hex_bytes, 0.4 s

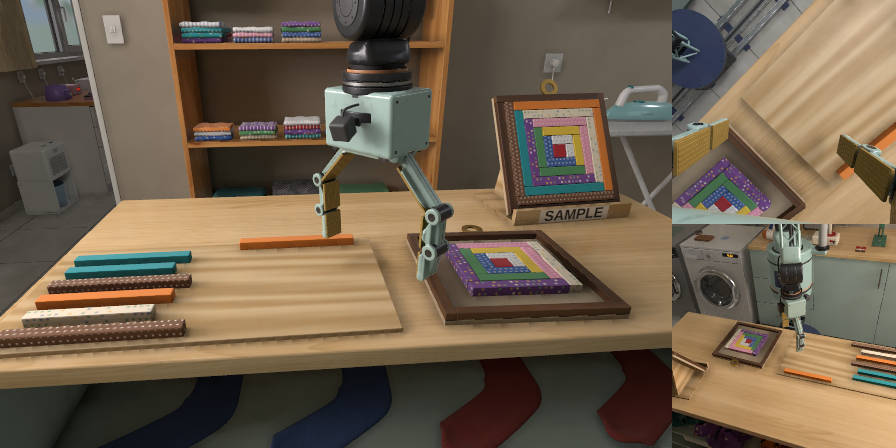R 57 304 585, 2 100 1, -69 1 73, 176. Base. Camera 371, 0 40 92, 100 0 0

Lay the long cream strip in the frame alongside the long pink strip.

CACB2D8008038114C9000800800800
